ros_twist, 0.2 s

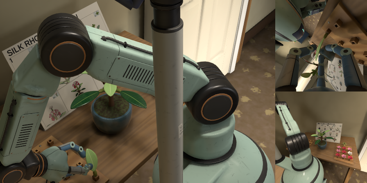R 222 224 101, -13 -79 -60, 98 0 -21, 29, tips 0 -23 147, 20 11 146, -20 12 147. Base. Camera -371 667 1016, 49 -56 -66, -75 -66 0

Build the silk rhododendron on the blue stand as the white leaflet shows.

twist: {linear: {x: -0.015, y: -0.070, z: -0.052}, angular: {x: -0.02, y: 0.03, z: 0.00}}
gripper: {position: 0.029}
thumb: {thumb_x: 0.000, thumb_y: 0.000, thumb_z: 0.000}
index: {index_x: 0.000, index_y: 0.000, index_z: 0.000}
middle: {middle_x: 0.000, middle_y: 0.000, middle_z: 0.000}
cmd_vel: {linear: {x: 0.000, y: 0.000}, angular: {z: 0.00}}
